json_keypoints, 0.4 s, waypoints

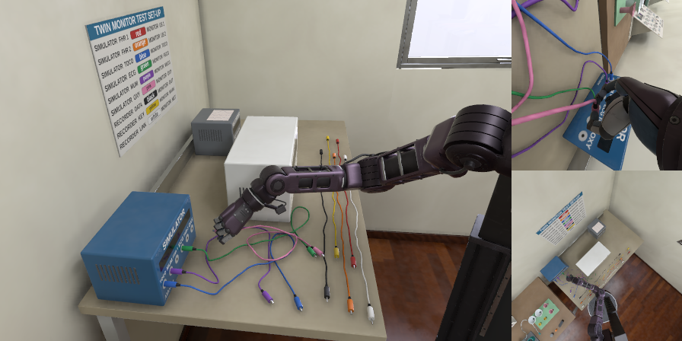R 246 -655 77, 12 -75 -65, 95 27 -14, 2, tips 14 28 90, 18 48 92, 5 36 54, -8 34 49, -18 33 44. Base. Camera 739 -121 666, -67 -55 -49, -61 79 -4
{"arm": {"points": [231.5, -564.4, 154.5, 235.7, -657.5, 78.2, 256.4, -651.6, 75.3], "thumb": [14.4, 28.1, 90.2], "index": [18.3, 48.2, 92.2], "middle": [5.4, 36.5, 54.3], "ring": [-8.1, 33.7, 49.2], "little": [-17.7, 32.8, 44.2]}, "base": [0.0, 0.0, 0.000]}

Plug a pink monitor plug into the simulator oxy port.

{"arm": {"points": [211.8, -623.5, 132.6, 224.3, -717.9, 58.9, 241.6, -708.3, 52.5], "thumb": [16.2, 38.6, 84.3], "index": [17.4, 37.5, 85.2], "middle": [5.4, 37.5, 52.5], "ring": [-9.0, 35.5, 47.1], "little": [-17.9, 34.6, 42.6]}, "base": [0.0, -0.1, 0.000]}
